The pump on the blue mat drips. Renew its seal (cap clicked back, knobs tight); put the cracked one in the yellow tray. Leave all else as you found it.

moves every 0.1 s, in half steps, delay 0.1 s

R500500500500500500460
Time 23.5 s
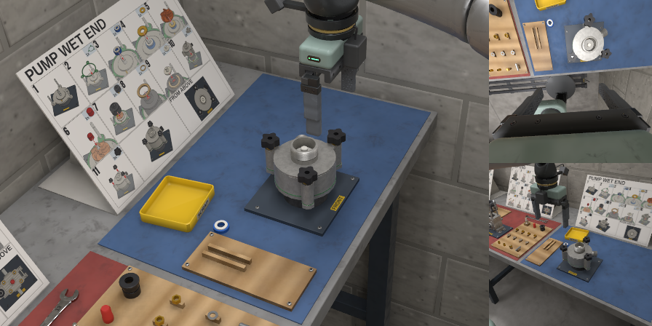C539 R517648462500600500549500587110e570593389

R491500509500526500460
R477502520500568500460
R469510527500592500474
R472522524500598500500
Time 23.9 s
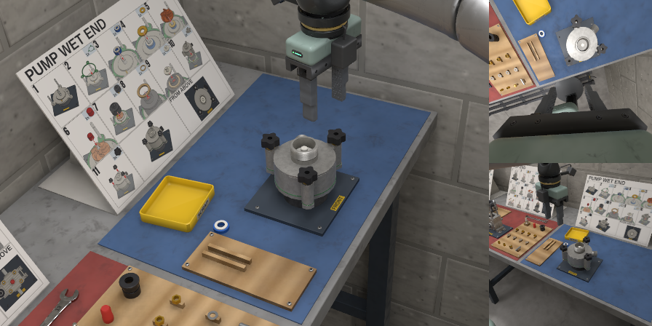C539 R513648465500600500575500566044e568594391

R479532519500600500500
R485538512500600500500
R488542510500600500500
R492544507502600501500
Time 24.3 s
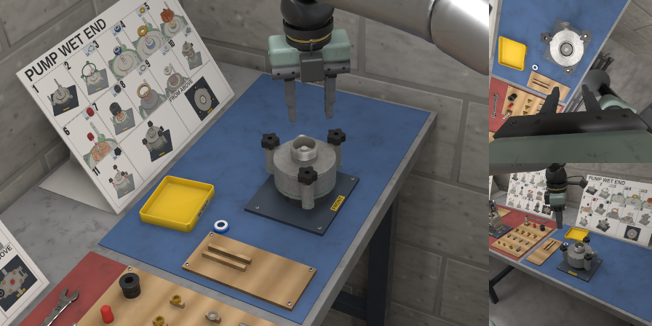C539 R509656469500600500600500495044e563595396

R495546506502598501500
R496544503500598500500
R496544503500600500500
R496544503502600501500
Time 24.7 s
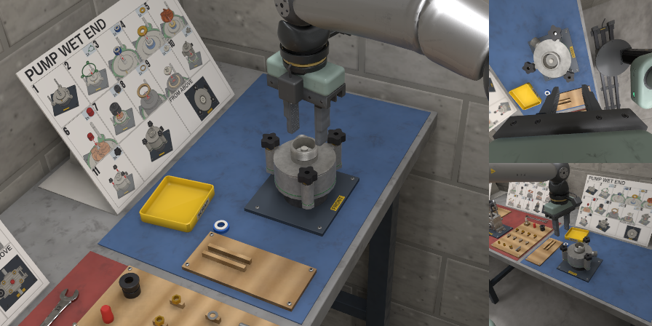C539 R508666470500600500569499427044e561596397

R499546502500600500500
R499546502500598500500
R499542502500594500500
R498536499500586500500
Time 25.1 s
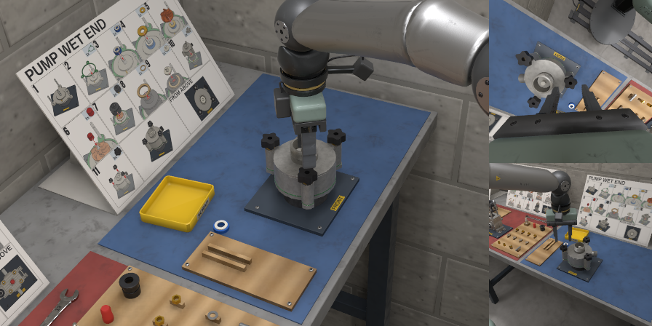C539 R507676470500600500500500400044e558597398

R500526500502560501500
R500512500502524501500
hold
hold
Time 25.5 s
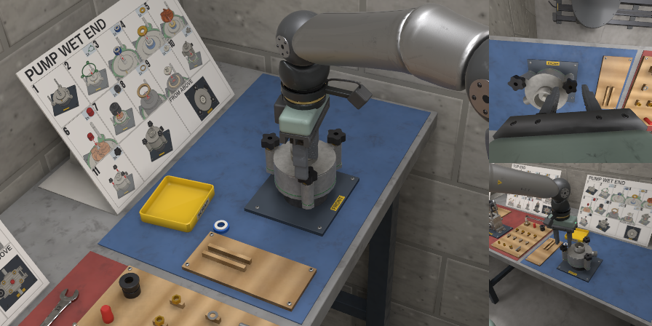C539 R507681470500600500465500406044e557597398

R500500500500502500500
R502508501498518499500
R503516504498532499500
R501522503500524500500
R502522501
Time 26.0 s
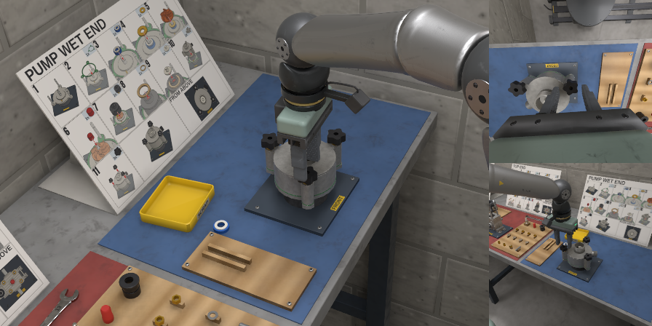C539 R507682471500600500453500412044e556598399

R500516500
R500508500500500500460
R500504500500500500460
R500502500500500500460
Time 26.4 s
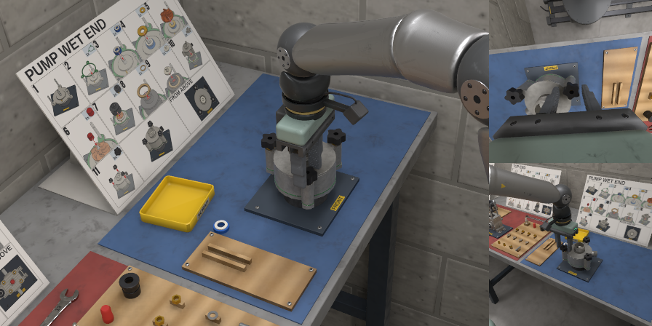C539 R508686471500600500450500414044e555598400

R501500503500500500490
R501500503500500500490
R501500503500500500490
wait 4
R503500504500456500500
R503500504502410501500
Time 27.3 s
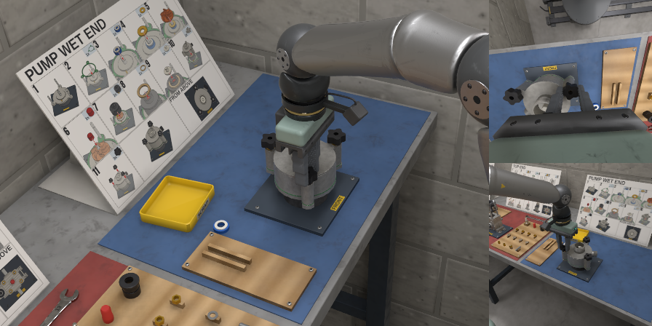C539 R507686470500600499450500414029e555598400

R503500504502396501500
R503500504500396500500
R503500504500396500500
R503500504500394500500
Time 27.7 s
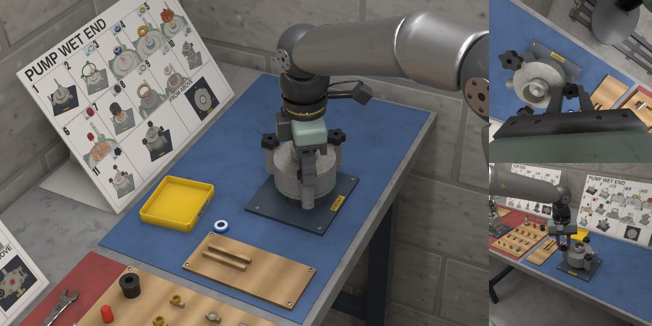C539 R507686470500600500520500402029e557598400

R503500504500394500500
R503500504500396500500
R503500504500396500500
R503500504500396500500
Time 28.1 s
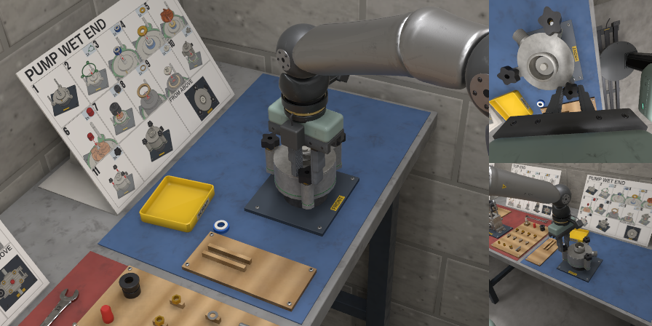C539 R507686470500600500584500446029e558598401

R503500504500394500500
R503500504500394500500e512500511
R503500504500396500500
R503500504500396500500
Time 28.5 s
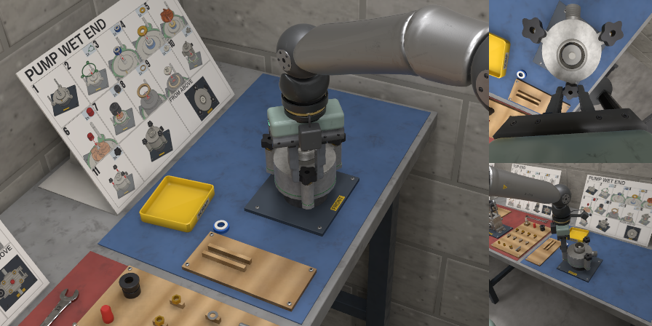C539 R507686470500600500597500523029e560598403

R501500503500394500500
R501500503500394500500
R503500504500396500500
R503500504500396500500
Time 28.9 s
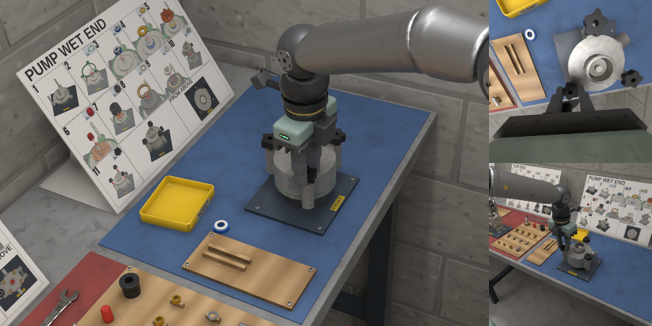C539 R507686470500600500551500586029e562598404

R503500504500396500500
R501500503500396500500
R501500503500394500500
R501500503500394500500
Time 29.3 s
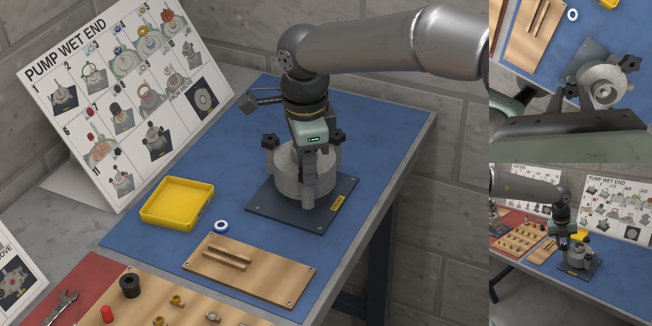C539 R507686470500600500475500597029e563598405

R503500504500394500500
R503500504500396500500
R501500503500396500500
R501500503500394500500
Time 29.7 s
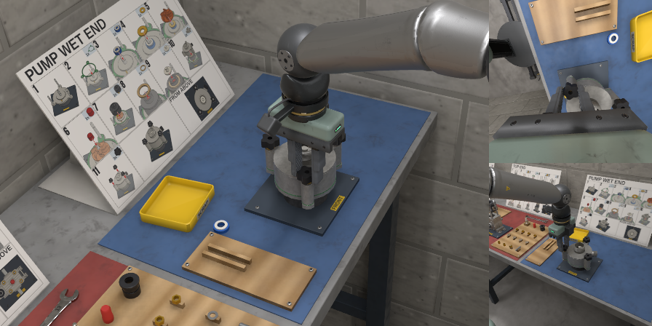C539 R507686470500600500413500549029e564598406

R501500503500394500500
R503500504500402500500e513504513
R503500504500440500500
R503500504500480500500
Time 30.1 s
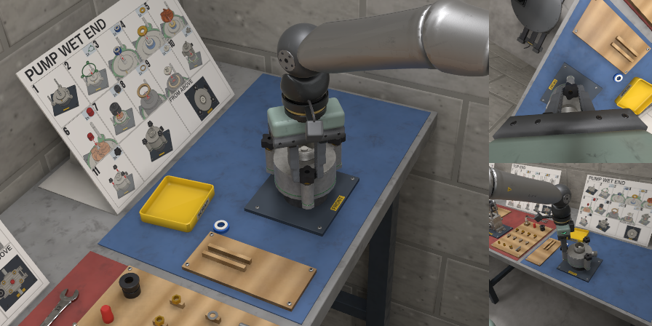C539 R507686470500600500404500474029e567598408

hold
hold
R500500500
hold
hold
hold
R502500501500500500510
R500500500500500500509
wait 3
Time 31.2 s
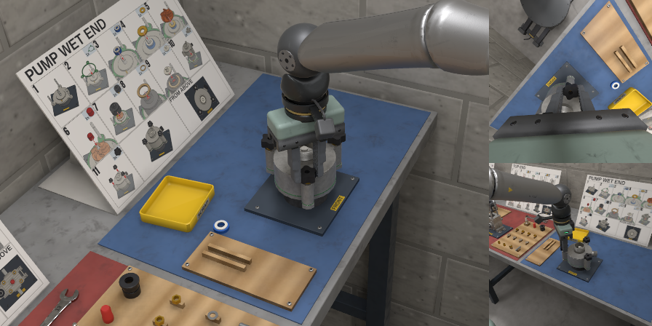C539 R507686470500600500406500465029e567598408

hold
R502500501500518500500
R501500503500560500500
R501500503500594500500
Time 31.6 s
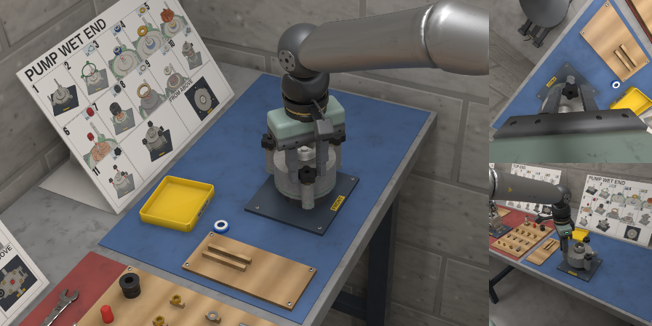C539 R508686470500600500404500471038e567598408

R499500502500606500500
R500500500500608500500
R500500500498610499500
R500500500498608499500
